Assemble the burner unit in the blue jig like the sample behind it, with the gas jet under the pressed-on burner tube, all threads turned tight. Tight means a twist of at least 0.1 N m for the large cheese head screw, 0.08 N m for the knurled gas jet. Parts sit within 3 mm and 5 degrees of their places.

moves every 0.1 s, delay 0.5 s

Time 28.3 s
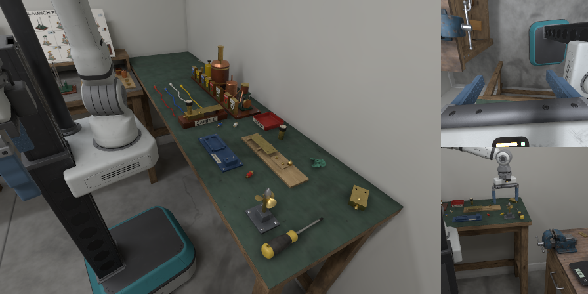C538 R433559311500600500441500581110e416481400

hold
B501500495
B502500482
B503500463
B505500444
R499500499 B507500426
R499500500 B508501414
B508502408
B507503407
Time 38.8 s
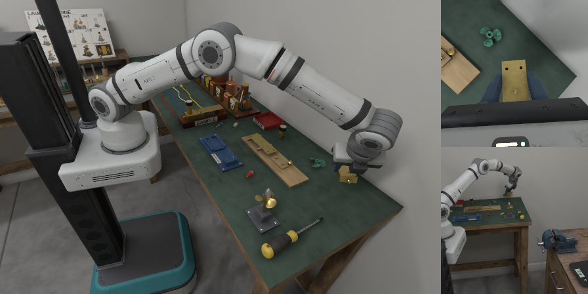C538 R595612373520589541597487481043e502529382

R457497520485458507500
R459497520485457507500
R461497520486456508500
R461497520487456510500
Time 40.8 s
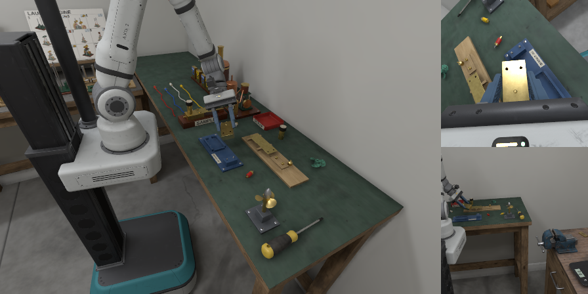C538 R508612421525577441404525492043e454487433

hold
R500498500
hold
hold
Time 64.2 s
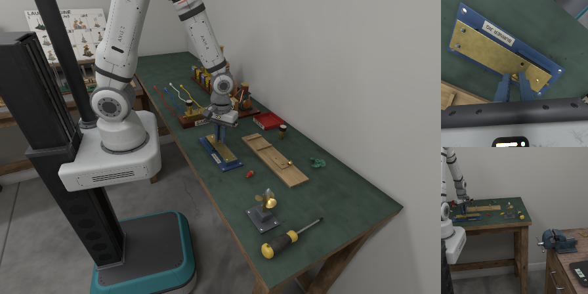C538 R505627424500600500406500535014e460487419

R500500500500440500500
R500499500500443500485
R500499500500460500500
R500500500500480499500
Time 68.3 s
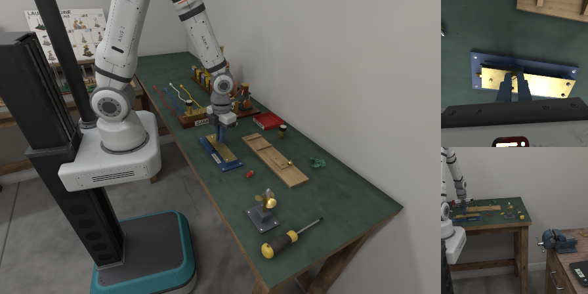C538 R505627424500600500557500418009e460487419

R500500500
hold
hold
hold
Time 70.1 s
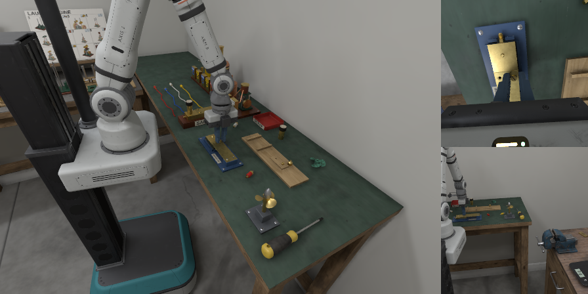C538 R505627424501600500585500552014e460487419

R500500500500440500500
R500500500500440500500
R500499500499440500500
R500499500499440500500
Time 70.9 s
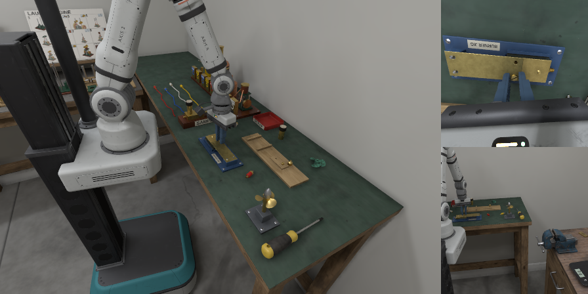C538 R505627424500600500431500572014e460487419

R500500500500440500500
R500500500500439500500
R500500500500439500500
R500500500500443500486
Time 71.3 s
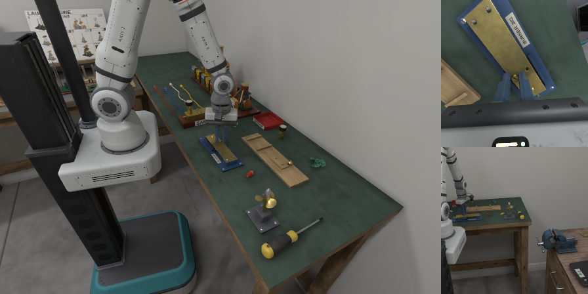C538 R505627424500600500400500491014e460487419

R500499500500461500500
R500499500500481500500
R499500500500493500500
hold
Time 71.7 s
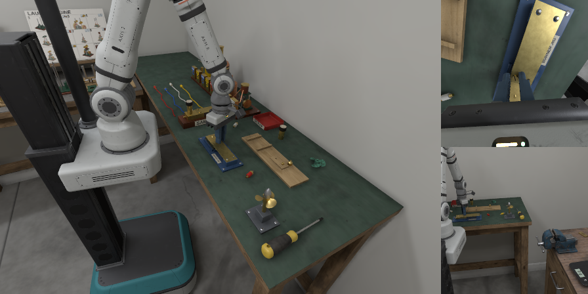C538 R505627424500600500445500417014e460487419

hold
hold
hold
R500500500501525500500
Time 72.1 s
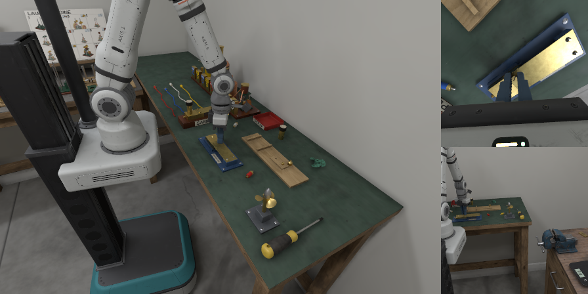C538 R505627424500600500490500401009e460487419

R500500500500550500500
R500500500500560500500
R500500500500560500500
R500500501500560500500
R500500501500560500500
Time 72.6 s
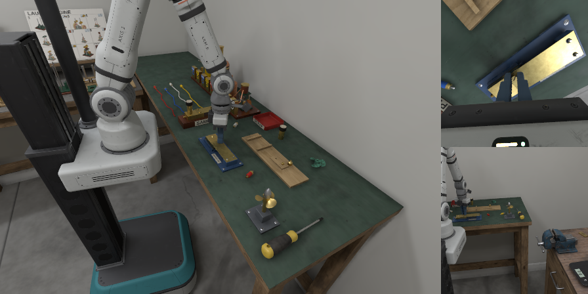C538 R505627424500600500491500400009e460487419

R500500501500560500500
R500500501500560500500
R500500501501560500500
R500500501501560500500
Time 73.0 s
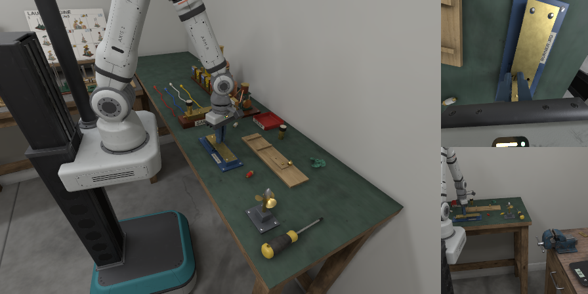C538 R505627424500600500422500437009e460487419

R501500501500560500500
R501500501500560500500
R501500501500560499500
R501500500500561499500
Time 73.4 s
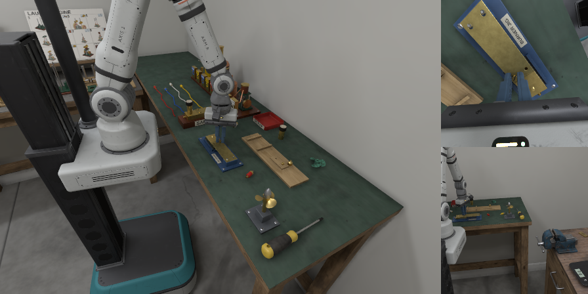C538 R505627424500600500402500521009e460487419

R501500500500561500500
R501500500501560500500
R501500500500560499500
R501500500500560499500
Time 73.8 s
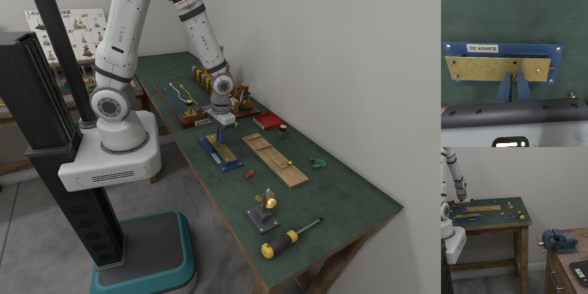C538 R505627424500600500454500589009e460487419

R501500500500560500500
R501500500500560500500
R501500500500560500500
R500500500500560499500
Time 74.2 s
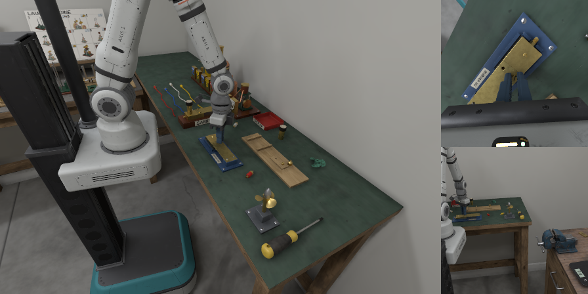C538 R505627424500600500541500591009e460487419

R500500500500560499500
R500500500500560500500
R500500500500561500500
R500500500500557500510
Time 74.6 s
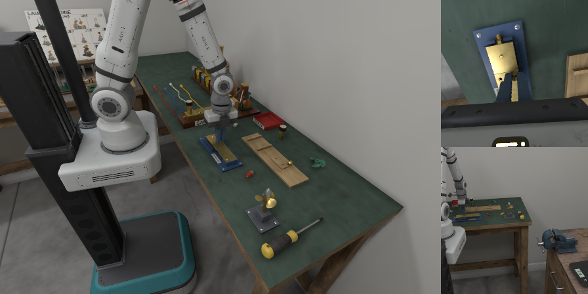C538 R505627424500600500597500526009e460488419

R500500500500539500505
R500500500500520500500
hold
R500500500500502500500
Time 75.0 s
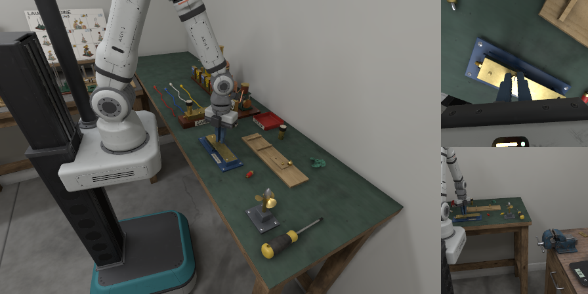C538 R505627424500600500581500441009e460488419

hold
hold
hold
hold
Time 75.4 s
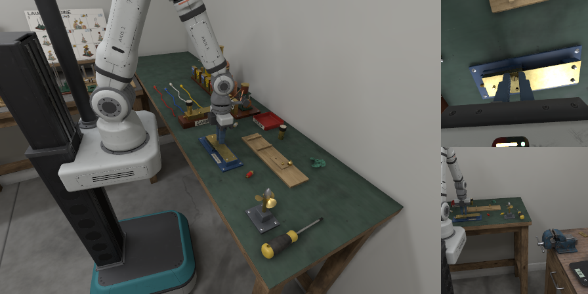C538 R505627424500600500534500406014e460488419

R500500500500475500500
R500500500500450500500
R499500500500441500500
R499500500500440500500
R500500500500440500500
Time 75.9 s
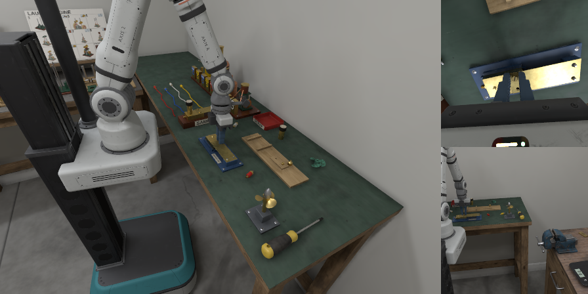C538 R505627424500600500532500405014e460488419

R500500500500440500500
R500500500500440500500
R500499500500440500500
R500499500500440500500
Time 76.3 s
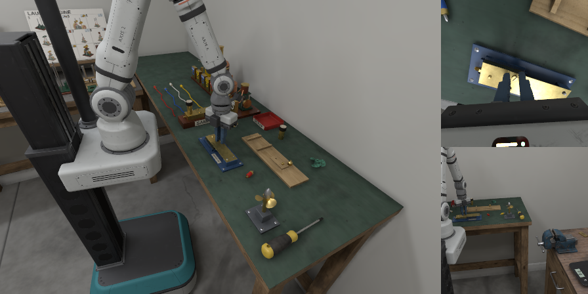C538 R505627424500600500585500447014e460488419

R500500500500440500500
R500500500500440500500
R500500499500440500500
R500500499499439500500
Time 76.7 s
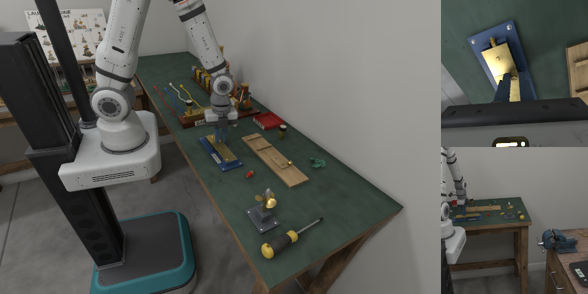C538 R505627424500600500595500533014e460488419

R500500500499439500500
R500500501500440500500
R500500500500440500500
R500500499500440500500
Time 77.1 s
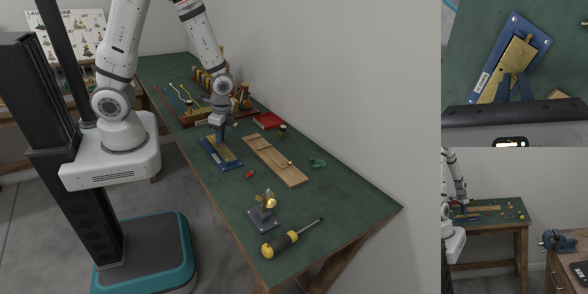C538 R505627424500600501534499594014e460487419

R499500500500440500500
R500500500499440500500
R500499500499440500500
R500499500500440500500
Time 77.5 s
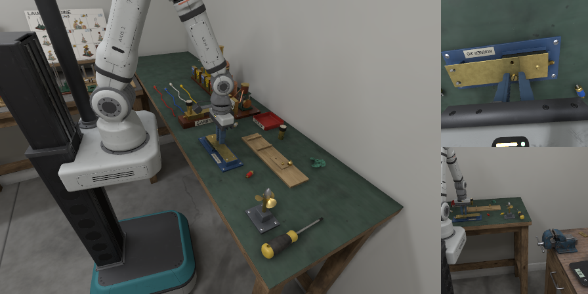C538 R505627424500600500448500585014e460488419

R500500500500440500500
R500500500500440500500
R500500500500440500500
R500500500500440500500
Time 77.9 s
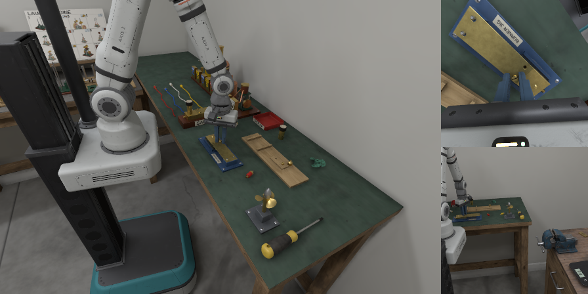C538 R505627424500600500401500513014e460488419

R500500500500443500486
R500500500500460500500
R500500500500480500500
R500500500500493500500
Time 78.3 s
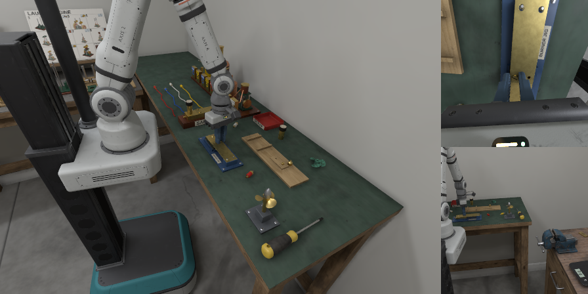C538 R505627424500600500427500431014e460488419

hold
hold
hold
hold
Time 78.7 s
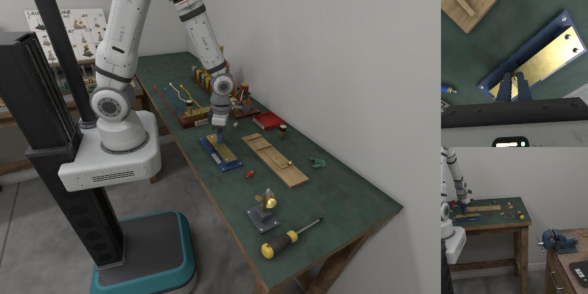C538 R505627424500600500488500401009e460488419

R500500500500525500500
R500500500500549500500
R500500500501559500500
R500500500500560500500
R500500500500560500500
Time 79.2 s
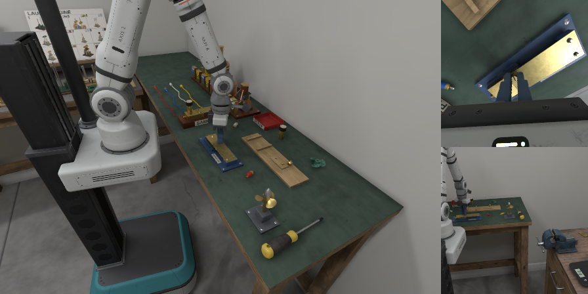C538 R505627424500600500491500400009e460488419

R500500500500560500500
R500500500500561500500
R500500500500561500500
R500500500500560500500
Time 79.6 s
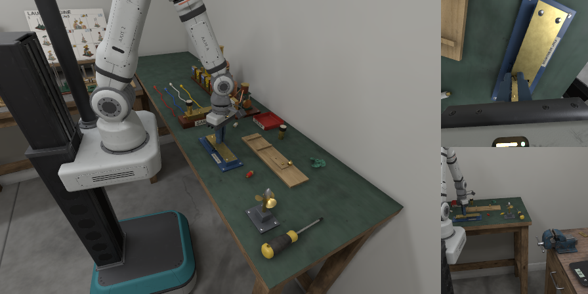C538 R505627424500600500430500429009e460488419

R500500500500560500500
R500500500500560500500
R500500500500560500500
R500500500500560500500
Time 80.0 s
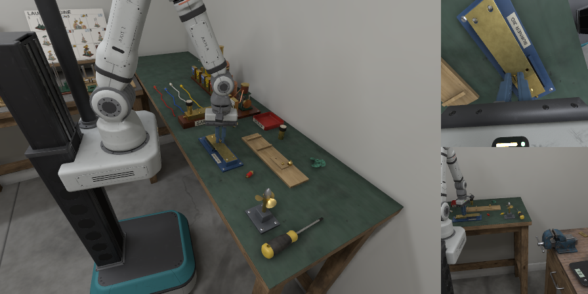C538 R505627424500600500401500510009e460488419

R500500500500560500500
R500500500500560500500
R500500500500561500500
R500500500500561500500
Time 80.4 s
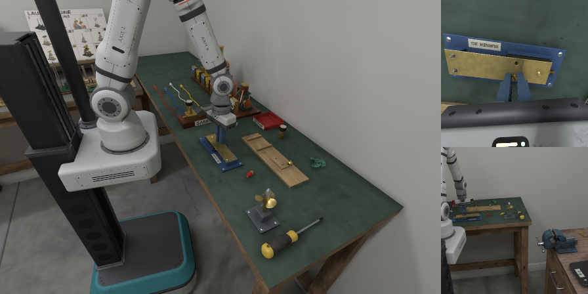C538 R505628424500600500445500584009e460488419

R500500500500560500500
R500500500500560500500
R500500500500560500500
R500500500500561500500
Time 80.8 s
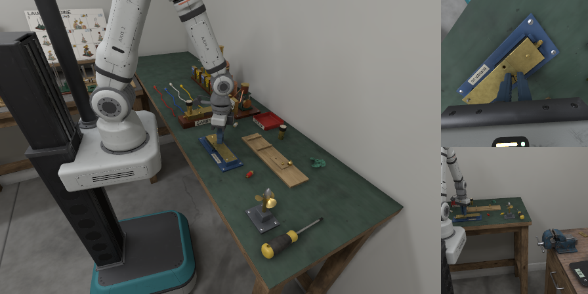C538 R505628424500600500530500595009e460488419

R500500500500561500500
R500500500500560500500
R500500500500560500500
R500500500500560500500
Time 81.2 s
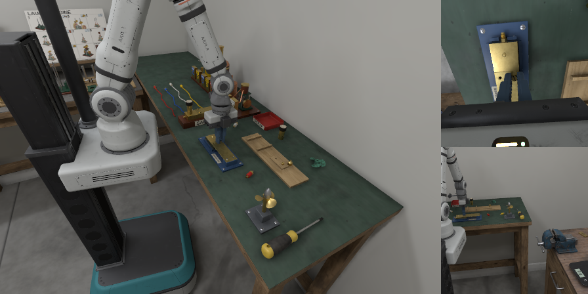C538 R505628424500600500593500536009e460488419

R500500500500557500510
R500501500500540500505
R500500500500520500500
R500500500500507500500
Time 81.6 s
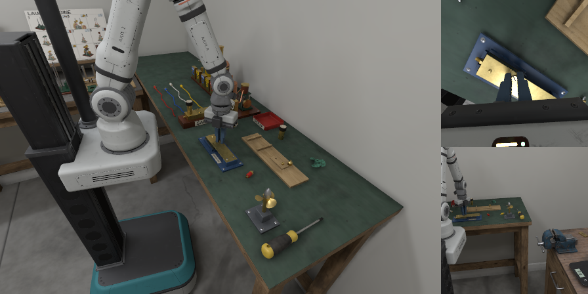C538 R505628424500600500587500450009e460488419

R500500500500502500500
hold
hold
hold
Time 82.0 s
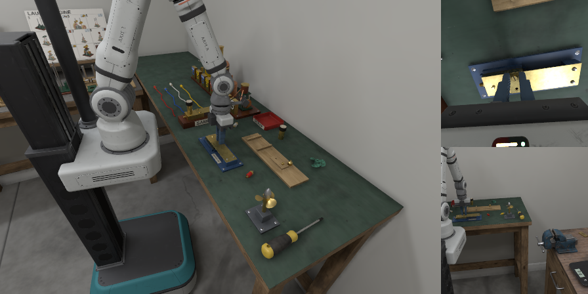C538 R505628424500600500535500406017e460488419

hold
R500500500500475500500
R500500500500451500500
R500500500500441500500
R500500500500440500500
R500500500500440500500
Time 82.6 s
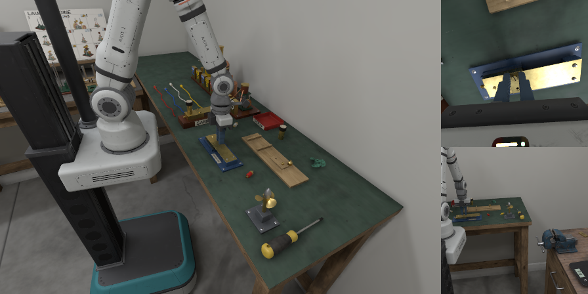C538 R505628424500600500532500405014e460488419

R500500500500440500500
R500501500500440500500
R500500500500440500500
R500501499500439500500
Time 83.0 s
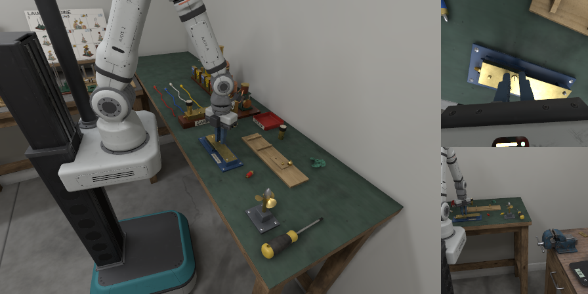C538 R505628424500600500585500447014e460488419

R500501499500439500500
R500501500500440500500
R501501500500440500500
R501501500500440500500
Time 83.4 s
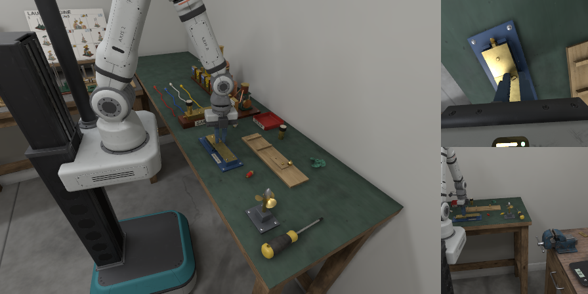C538 R505628424500600500595500532014e460488419

R501501500500440500500
R501501500500439499500
R501501500500439499500
R500501501500440500500
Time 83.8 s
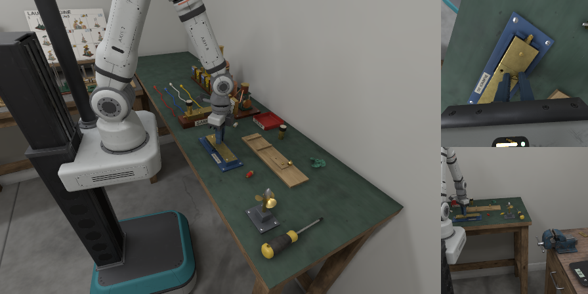C538 R505628424500600500534500594014e460488419

R500501500500440501500
R500501499500440500500
R500501500500440500500
R500501501500439500500
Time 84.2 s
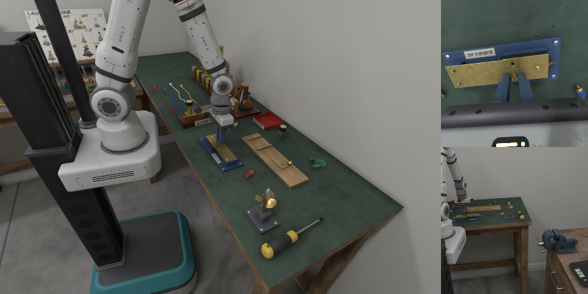C538 R505627424501600500448500585014e460488419

R501500500500439500500
R501501500500440500500
R500501501500440500500
R499500501500440500500
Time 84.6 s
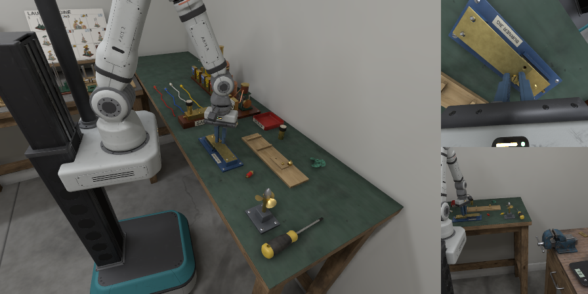C538 R505628424500600500401500514014e460488419

R499501500500443500486
R500501500500460500500
R500500500500480500500
R500500500500493500500
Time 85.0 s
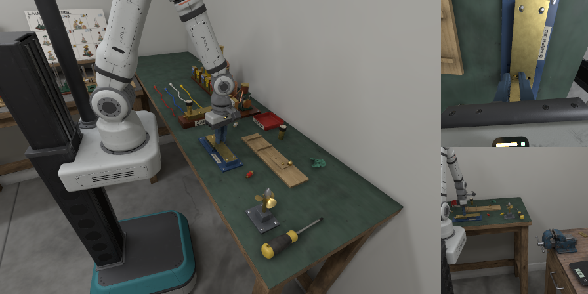C538 R505628424500600500427500432014e461488419

hold
hold
hold
hold
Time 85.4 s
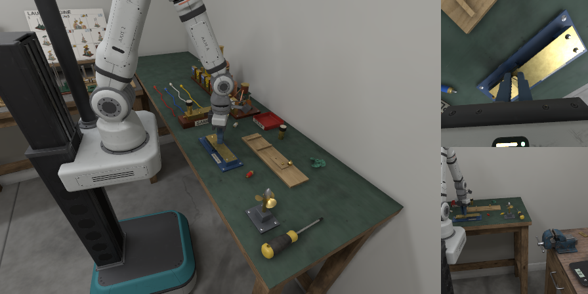C538 R505628424500600500487500401010e460488419

R500500500500525500500
R500500500500549500500
R500500500500559500500
R500500500500560500500
R500500500500561500500
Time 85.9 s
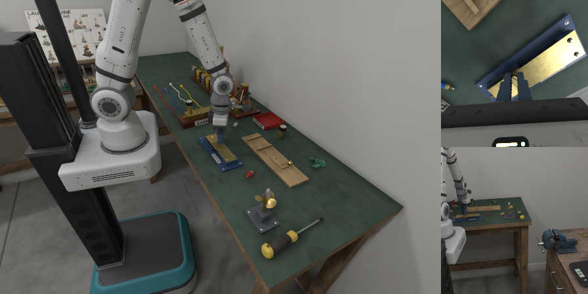C538 R505628424500600500491500400009e460488419

R500500501500561500500
R500500501500560500500
R500500501500560500500
R500501501500560500500
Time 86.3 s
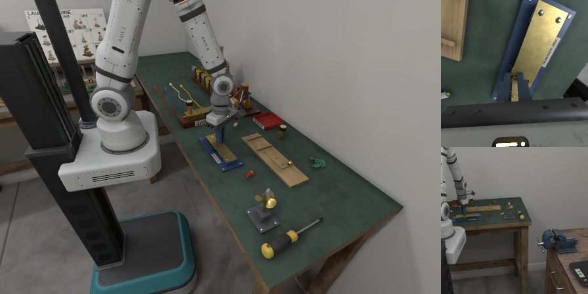C538 R505628424500600500430500429009e460488419

R500500501500560500500
R500500501500561500500
R501500500500561500500
R501500500500560500500
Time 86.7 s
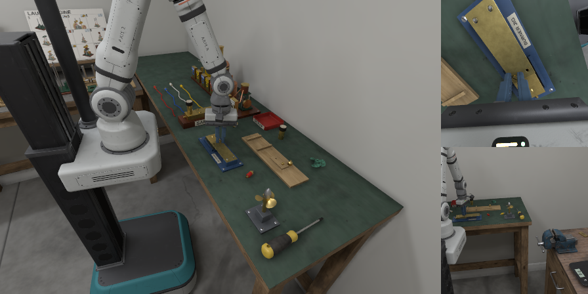C538 R505628424500600500400500510009e460488419

R501500500500560500500
R501500500500561500500
R501500500500561500500
R501501500500560500500
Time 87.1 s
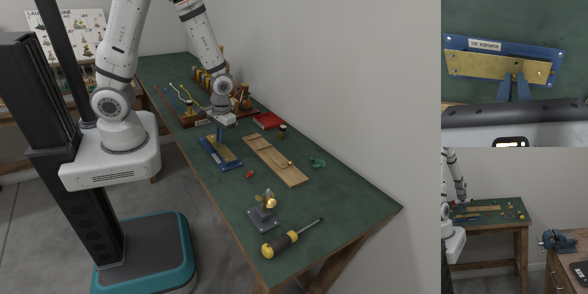C538 R505628424500600500445500584009e460488419

R501500500500560500500
R501500500500561500500
R500501500500561500500
R500501500500560500500
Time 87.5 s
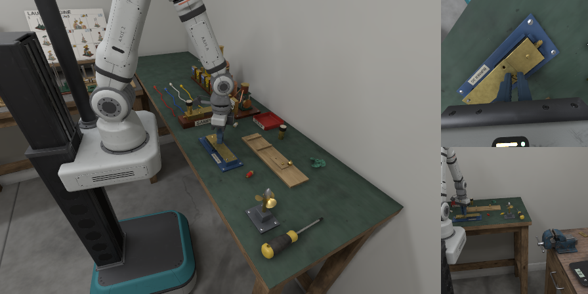C538 R505628424500600500531500595009e460488419

R500500500500560500500
R500500500500560500500
R500500500500560500500
R500500500500561500500
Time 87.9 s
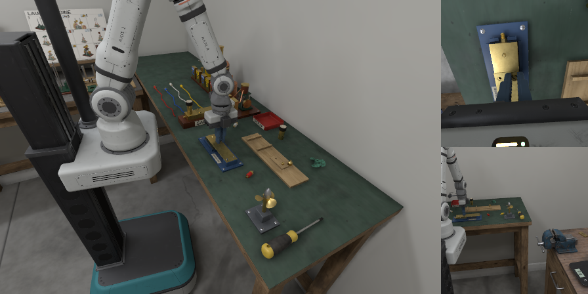C538 R505628424500600500593500536009e460488419

R500500500500557500510
R500500500500539500505
R500500500500520500500
R500500500500508500500
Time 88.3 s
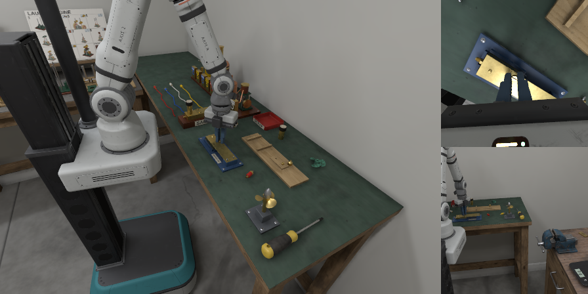C538 R505628424500600500587500450009e460488419

hold
hold
hold
hold
